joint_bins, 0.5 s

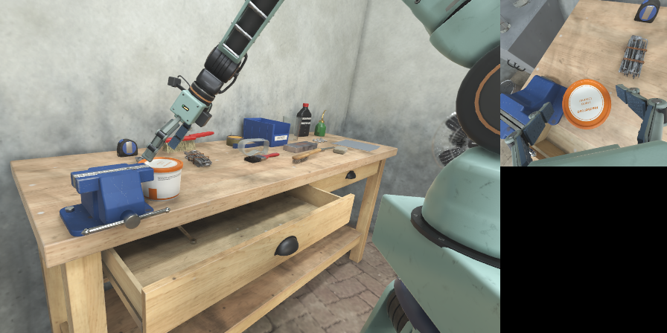R joints 54 42 6 92 43 28 -79, 532 -434 1003, 55 -6 -83, -13 -99 -1, 133. Torso joints 432. Camera 299 264 1195, -1 -96 -29, -100 -1 9

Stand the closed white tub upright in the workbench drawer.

143 146 146 134 138 107 103 246 128
